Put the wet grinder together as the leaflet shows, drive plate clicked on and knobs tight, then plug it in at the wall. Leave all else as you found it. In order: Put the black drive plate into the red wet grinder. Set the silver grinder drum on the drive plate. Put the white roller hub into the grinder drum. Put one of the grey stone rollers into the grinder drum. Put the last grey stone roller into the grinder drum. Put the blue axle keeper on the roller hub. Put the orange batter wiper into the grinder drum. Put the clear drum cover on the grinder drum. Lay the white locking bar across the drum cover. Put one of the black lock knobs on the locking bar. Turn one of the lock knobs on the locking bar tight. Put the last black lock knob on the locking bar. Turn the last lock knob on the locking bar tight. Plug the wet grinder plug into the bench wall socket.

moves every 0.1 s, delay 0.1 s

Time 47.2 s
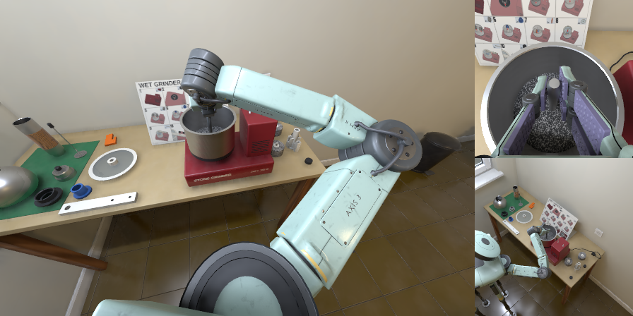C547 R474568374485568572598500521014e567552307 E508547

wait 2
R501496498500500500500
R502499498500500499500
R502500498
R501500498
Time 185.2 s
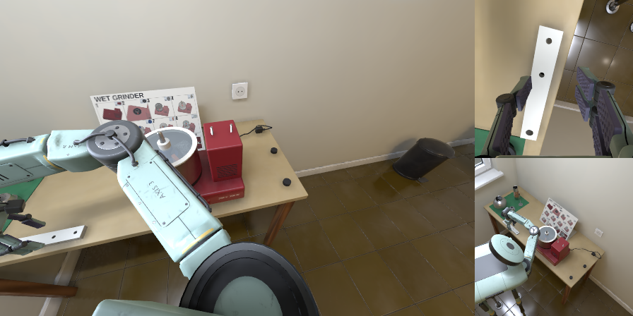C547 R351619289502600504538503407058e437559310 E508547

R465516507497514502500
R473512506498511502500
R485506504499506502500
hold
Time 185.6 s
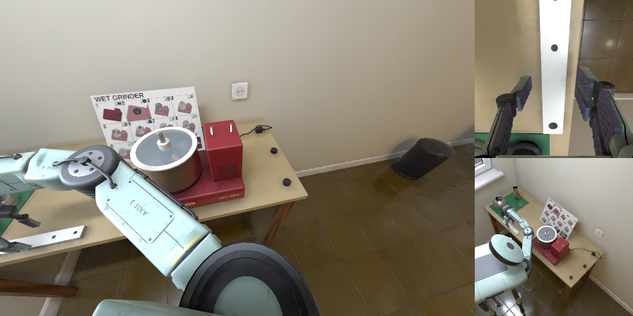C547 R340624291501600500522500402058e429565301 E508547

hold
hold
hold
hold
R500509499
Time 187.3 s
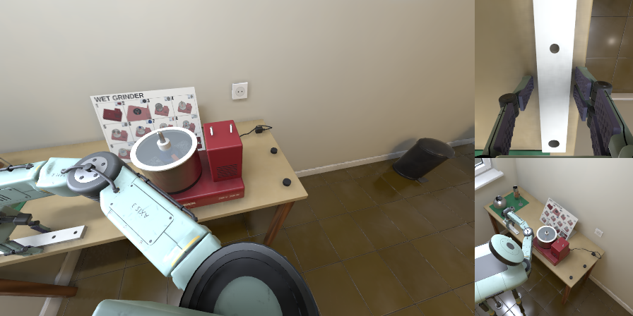C547 R340635290500600500522500402050e429569302 E508547

hold
hold
hold
hold
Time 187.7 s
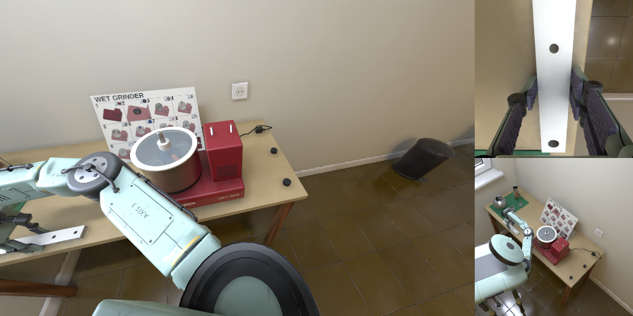C547 R340635290500600500522500402040e429569302 E508547

hold
hold
R500489501
R501476501
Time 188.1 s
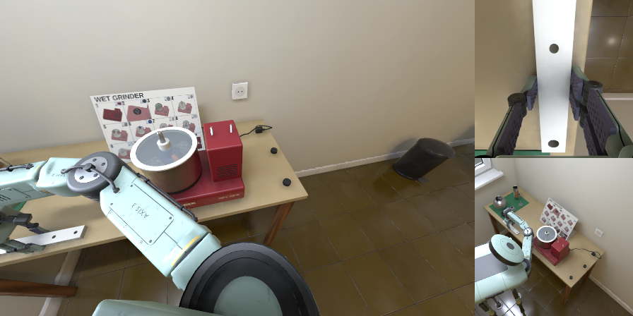C547 R340633290500600500522500402039e429568302 E508547

R505463502
R509457504
R512452505e512473507
R513449506e511471505
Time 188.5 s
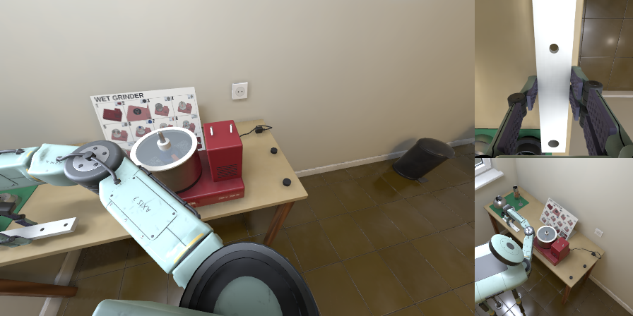C547 R343618292500600500522500402039e431563304 E508547

R513449505e510472502
R513449506
R514449506
R515449507
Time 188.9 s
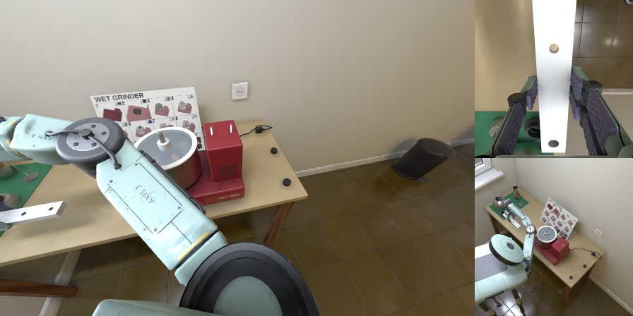C547 R349593295500600500522500402039e437548306 E508547

R518452508e513476501
R522454510e516475503
R527456512e521477507
R531461514e524480511
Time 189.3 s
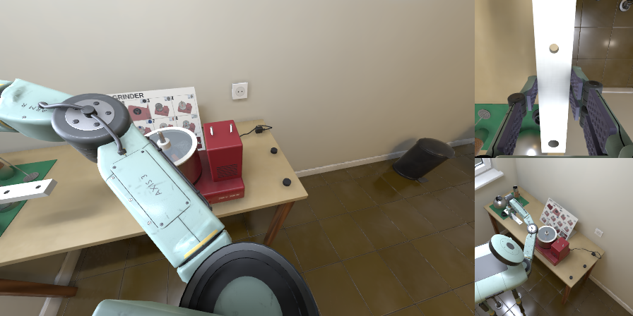C547 R359573299500600500522500402039e445538308 E508547

R536466517e529482515
R540471518e534485517
R543477519e537487518
R544481521e540489518
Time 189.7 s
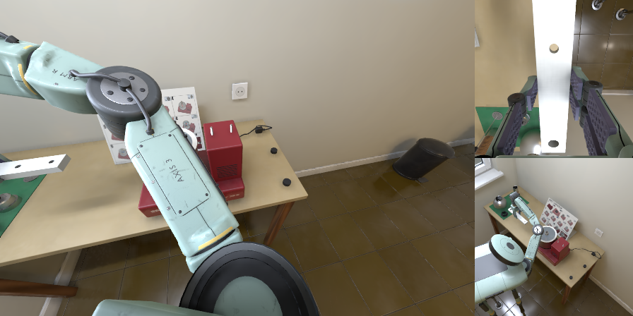C547 R373561305500600501522501402039e455532313 E508547

R545486521e540493517
R547489521e543496517
R545493521e542498515
R544496520e541500513
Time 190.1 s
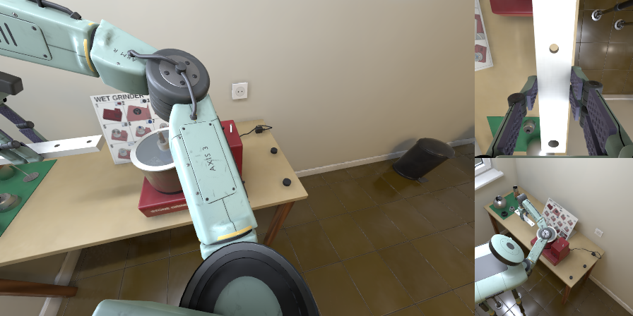C547 R396555315500600501522501402039e479529323 E508547

R543499520e540502511
R545499521500501499500e542504510
R547500522e543506509
R548501522e543507507
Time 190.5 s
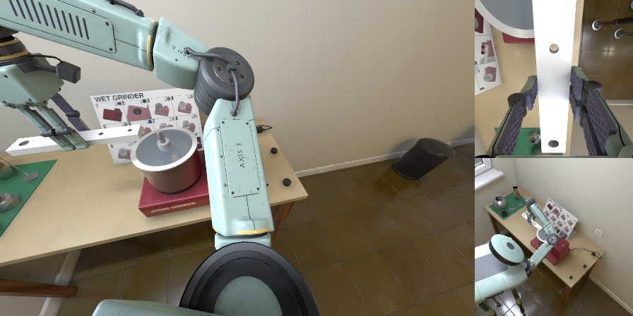C547 R413554323500600501521501402039e493530326 E508547

R548501522e544509504
R547501522e542510502
R548502522e541510500
R547503522e541509497
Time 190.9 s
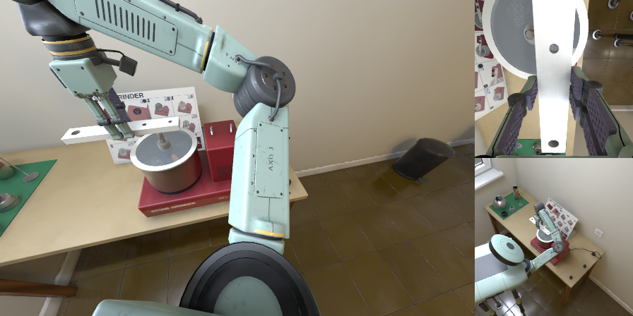C547 R436555334500600501521501402039e517534328 E508547

R548504522e541507493
R547505522e540505490
R546508521e539507489
R542511519e536504486
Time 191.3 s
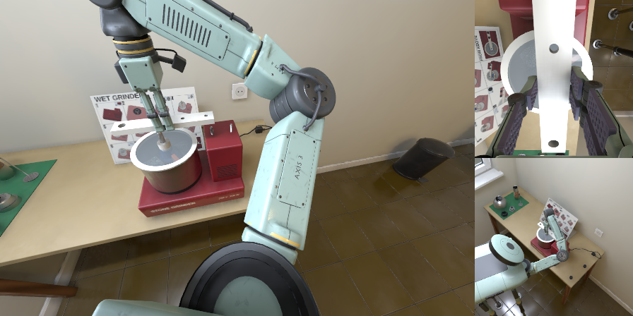C547 R455557342500600501521501402039e531537325 E508547

R535510516e530498484
R527508512e523499487
R514505506
hold
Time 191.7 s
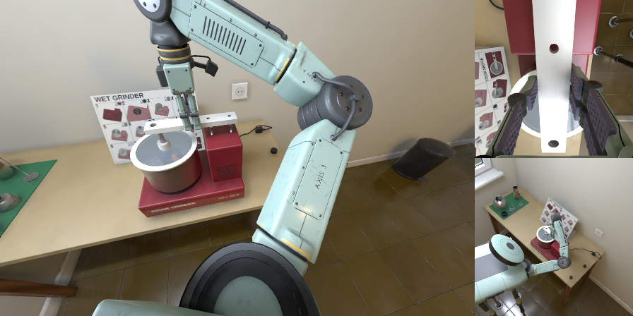C547 R469561348500600501521501402039e545538319 E508547

R500499500
hold
hold
hold
R500501500
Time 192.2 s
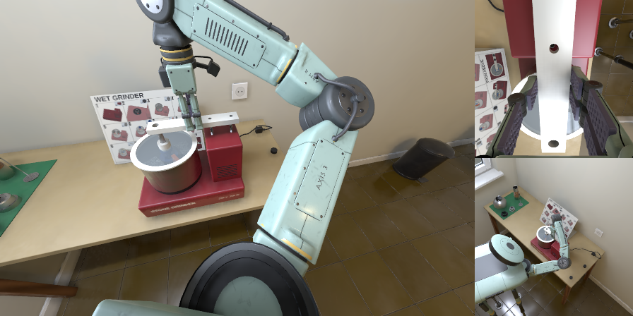C547 R469561348501600501521501402039e545538319 E508547

R500503501
R500504501
R500505501
R500505501500499500500
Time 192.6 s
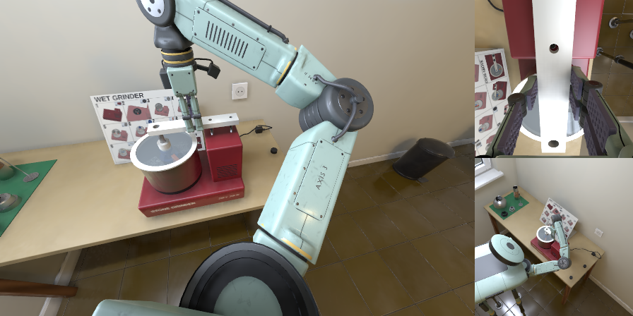C547 R469563349501600501521501402039e546539319 E508547

R500505501
R500504500
R500504500
R500505500
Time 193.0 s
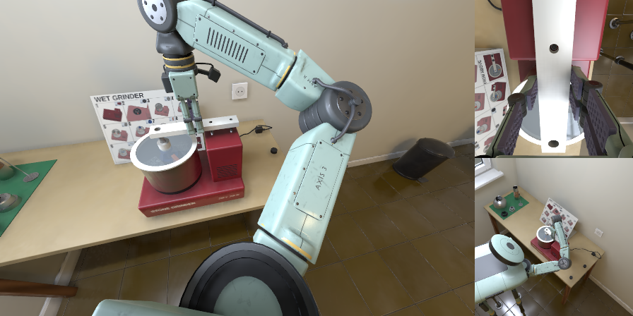C547 R469565349501600501522501402039e546541320 E508547

R500505500
R500504500
R500504500
R500505500
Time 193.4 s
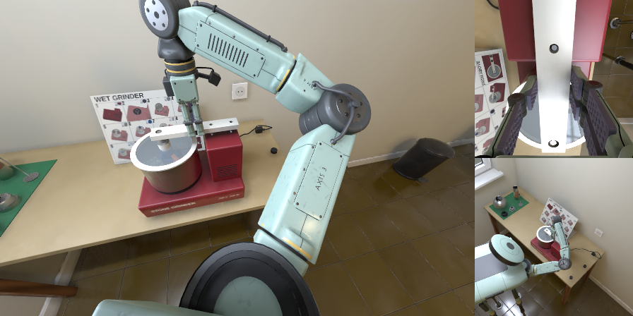C547 R469567349501600501522501402039e546542320 E508547

R500505500
R500505500
R500504500
R500504500e502498498
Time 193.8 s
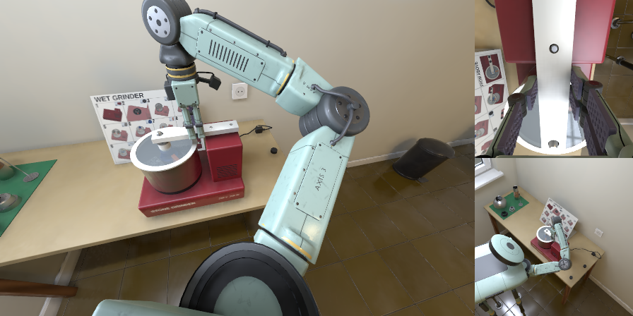C547 R469570349501600501522500402039e547544321 E508547

R500504500e503494495
R500504500e503492494
R500505500e504493494
R500504500e502495496
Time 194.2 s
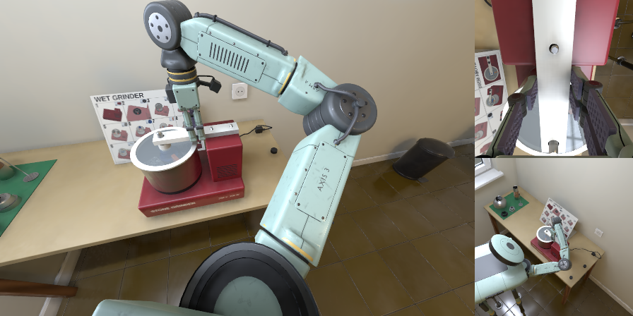C547 R469572349501600501522501402039e548541319 E508547

Re501497498
hold
hold
R500501500
R500500500
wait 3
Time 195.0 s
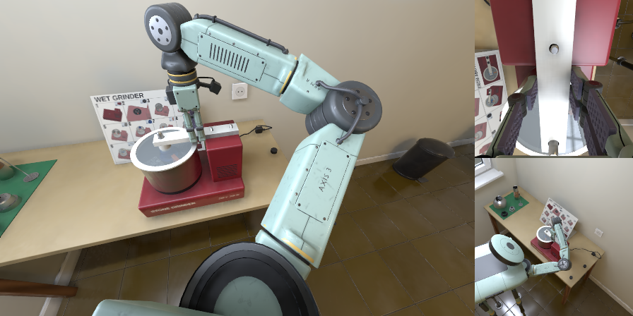C547 R469572349501600501522500402039e548540318 E508547

hold
hold
hold
hold
R500500500500500500513
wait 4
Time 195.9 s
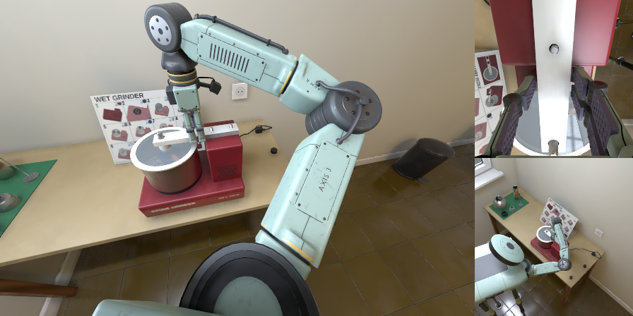C547 R469572349501600501522500402053e548540318 E508547

hold
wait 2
R500485500
R502471501
R513466507500498500500
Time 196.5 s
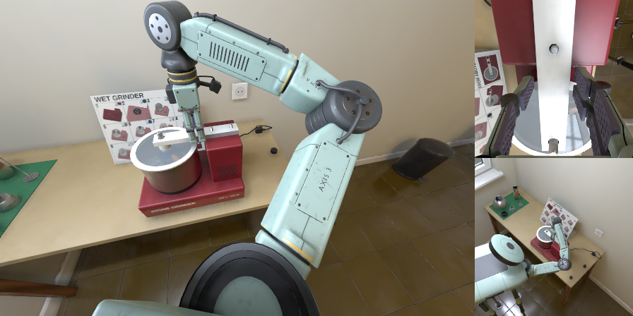C547 R469568349501600501522500402053e547538317 E508547

R525469514500497500500e504491492
R536477521500496500500e511497491
R543487524500495500500e514500490
R545494526500494500500e515499488
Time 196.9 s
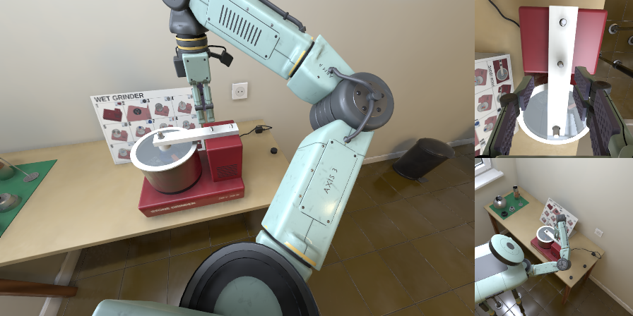C547 R479557355500600501526501403053e549536315 E508547

R545497526500494499500e514497487
R543498525500495499500e511496488
R541499524500495500500e509497490
R538500522501496500500e508499492
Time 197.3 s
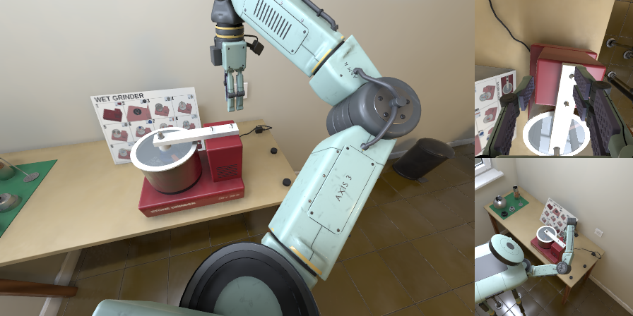C547 R498555366500600500534500406053e555535310 E508547

R534501520501496499500e505500495
R537506522501495499500e505503498
R541511524500494499500e506508499
R541519524500494500500e508513500
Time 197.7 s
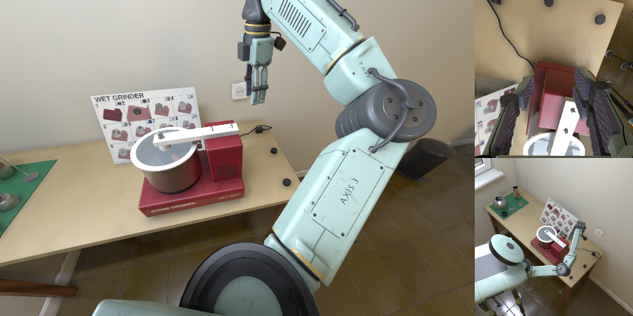C547 R517556377500600500542500409052e559537308 E508547

R539526523501493500500e510518501
R534535520501493499500e511520501
R528541517501493499500e512520499
R522545513501494500500e512514496
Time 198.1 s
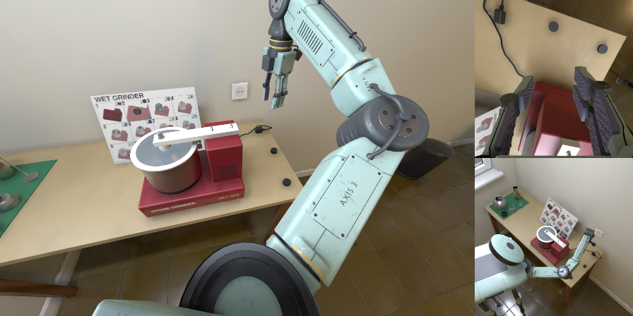C547 R533569386500600500551500414053e563545308 E508547

R518548511500494500500e512516494
R514550508500494500500e512521496
R510551506501494500500e512525498
R509552505501495499500e511526498
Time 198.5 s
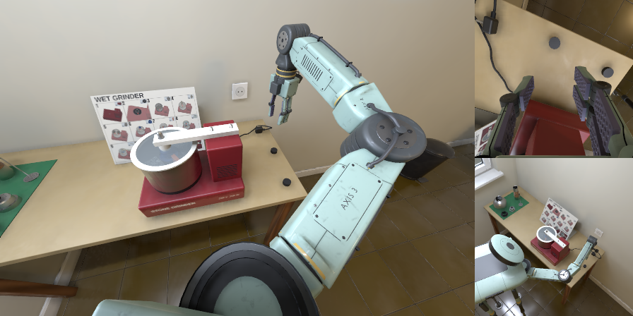C547 R540590390500600500559500419052e568553307 E508547

R509551505500495499500e508526499
R508549505500495500500e506525500
R508547505500495500500e505523499
R507540504500496500500
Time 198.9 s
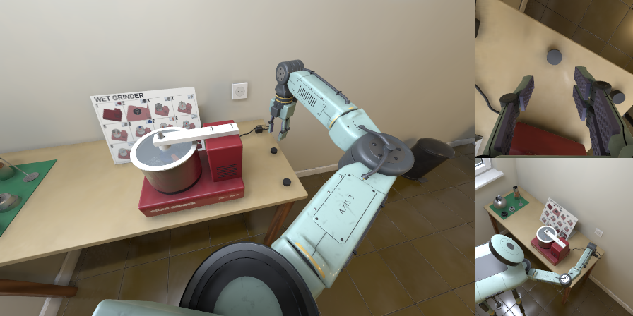C547 R544612392500600500565500424053e571564307 E508547

R505530503501497500500
R502516501501498500500
hold
hold
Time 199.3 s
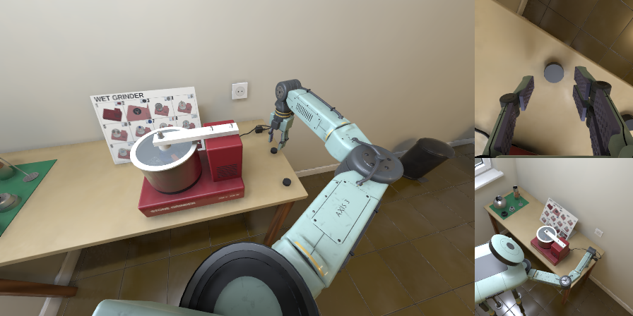C547 R546623393500600500568500427053e571569307 E508547

hold
R500509500
R500519501
R500522501
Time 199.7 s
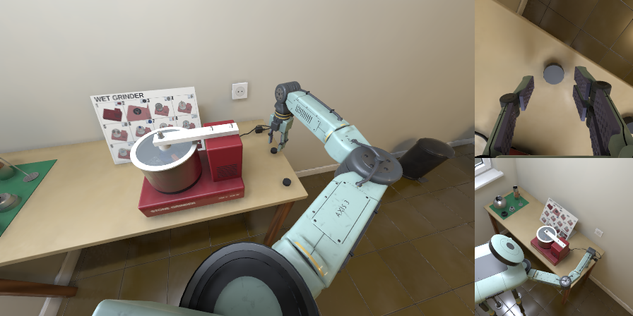C547 R546627393500600500568500427053e572571307 E508547

R500520500
R500515499e501504499
R500510500
hold
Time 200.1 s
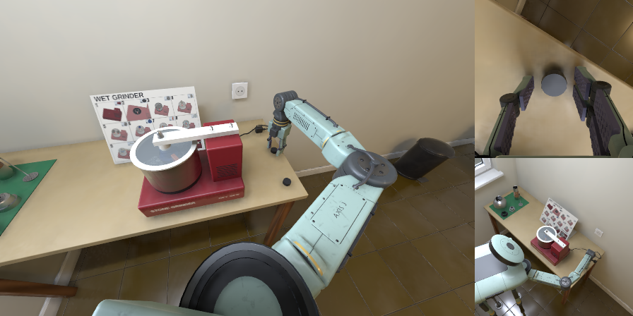C547 R546633393501600500568500427053e572573307 E508547

R500501500
R500500500500500500466
hold
hold
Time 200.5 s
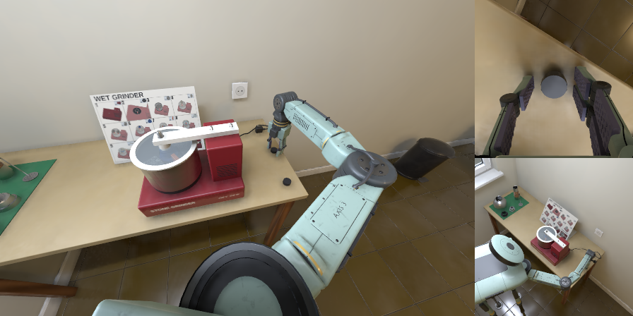C547 R546633393500600500568500427051e572573307 E508547

hold
hold
hold
hold
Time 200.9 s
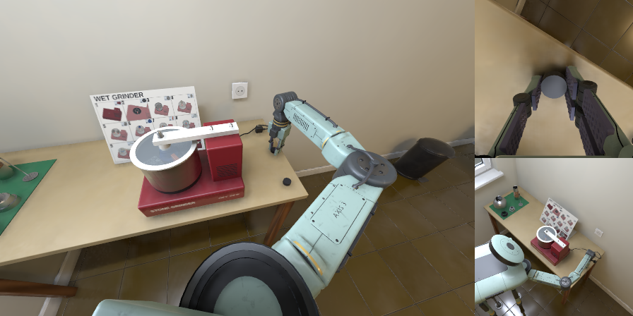C547 R546633393500600500568500427030e572573307 E508547

hold
hold
hold
hold
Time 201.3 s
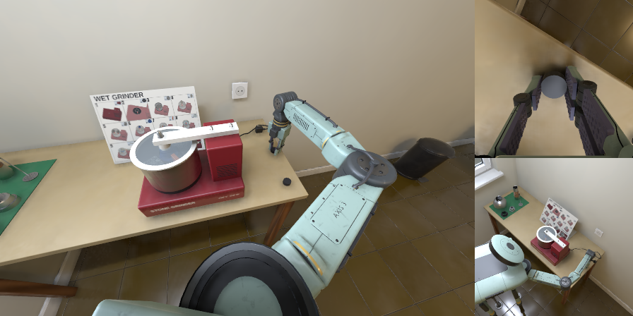C547 R546633393500600500568500427030e572573307 E508547

hold
R500489500
R500476499500498500500
R498463498500493500500
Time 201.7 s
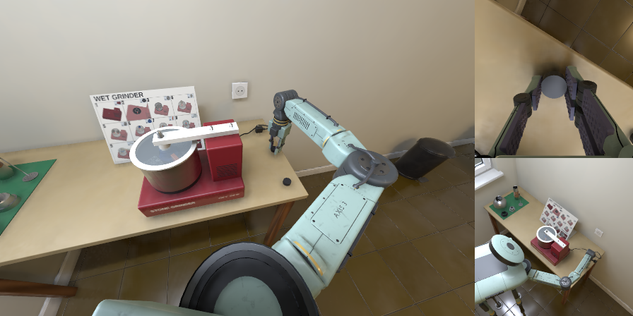C547 R546628393500600500569500428030e572571306 E508547

R495455497500488500500e498477500
R494450496500485500500e497473500
R494447495499484500500e495473500
R494449495499484500500e493475502
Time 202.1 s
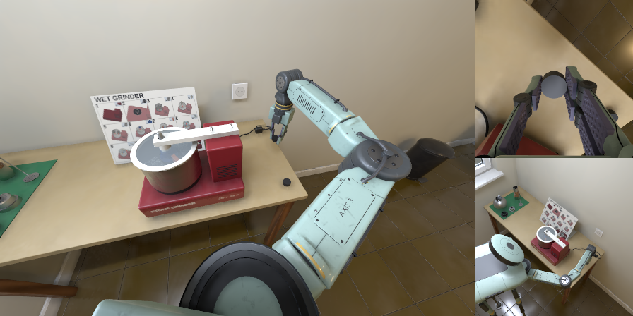C547 R544608391500600501583500443030e571561306 E508547

R493448496500483500500e492475502
R492446494500483500500e491474502
R490448492499483500500e490475501
R488453491499482500500e490477501
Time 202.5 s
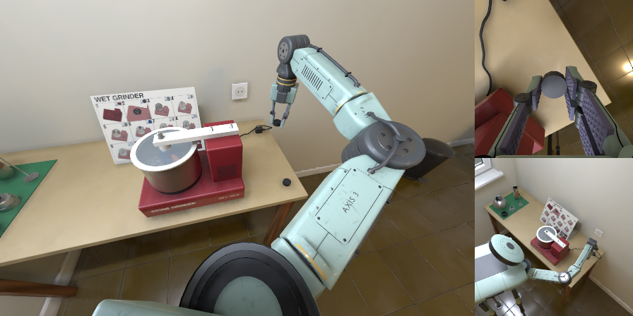C547 R540585389500600501594500466030e567550307 E508547

R485455489500482500500e491479500
R481461485500482500500e492482500
R476466482500481500500e494484497
R471475479500483500500
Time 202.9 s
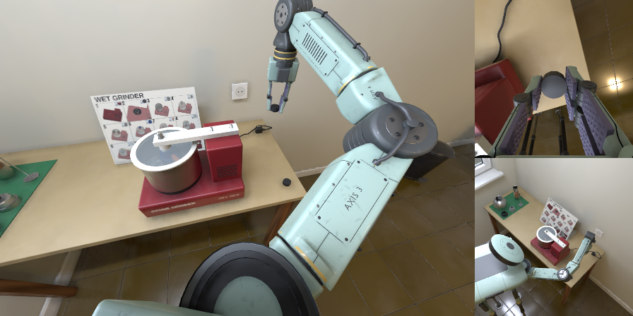C547 R532567382500600501600500494030e564542306 E508547

R469483477499484500500
R471491478499486500500
R472497479499488500500
R467500476499487500500e500499499
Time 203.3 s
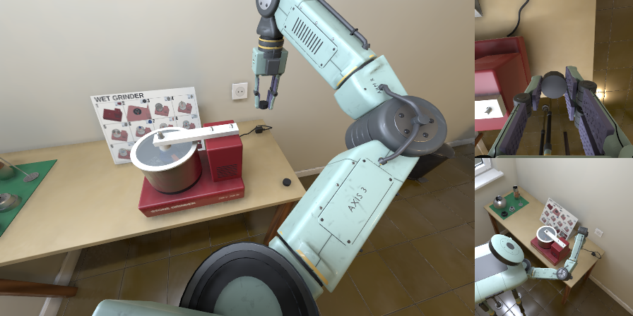C547 R519562373501600501599499516030e564540305 E508547

R462500472499485501500e499498500
R459500469500485501500e498499502
R460501470500485501500e496500504
R468501476499487500500e494499506
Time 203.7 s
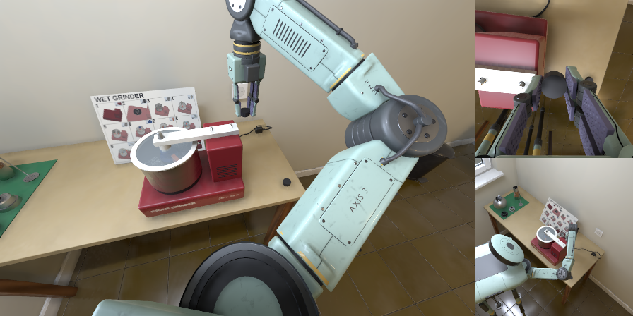C547 R502562360501600502593499538030e563540305 E508547

R475500481499490500500e494499506
R487500490
hold
hold
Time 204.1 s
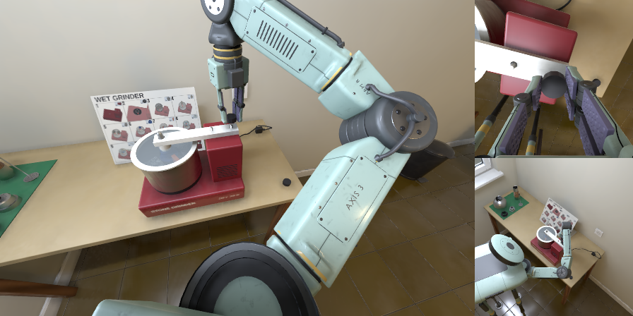C547 R495562355501600501589499546030e561539307 E508547

hold
hold
R500502500
R500504500499500501500
R500505501
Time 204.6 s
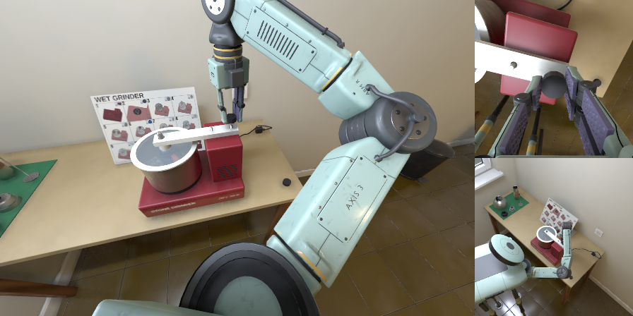C547 R495563355500600501589499546030e561540307 E508547

R500505501
R500505500
R500504500
R500504500
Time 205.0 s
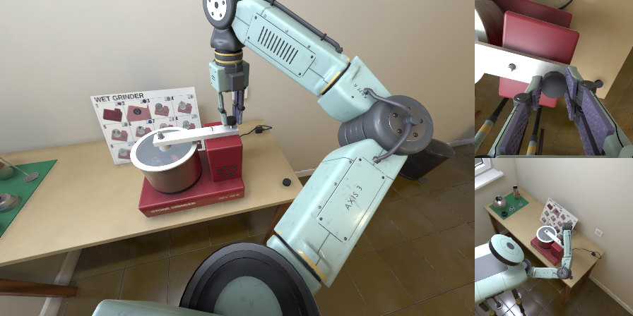C547 R495565355500600500589500546030e562541307 E508547

R500504500
R500505500
R499504500
R500500500
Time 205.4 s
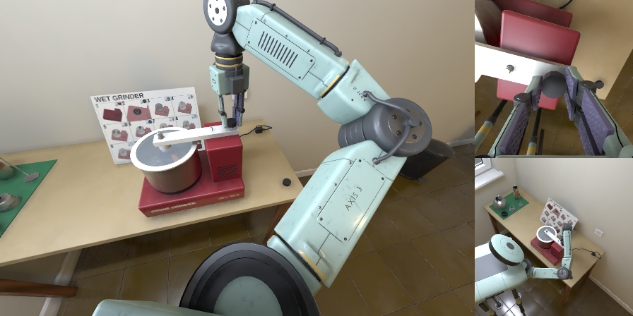C547 R495566355500600500589500546030e562542307 E508547

hold
hold
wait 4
R500501501500503500500
R500501501500522500500
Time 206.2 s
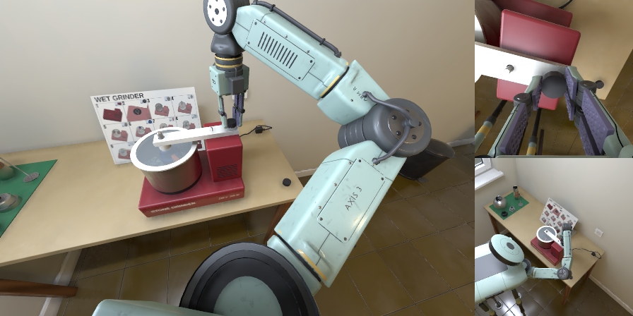C547 R495566355500600500589500545030e562542307 E508547

R500501501500543500500e501484489
R500501501500552500500e500477484
R500501500500555500500e499476483
R499501501500555500500e499485490
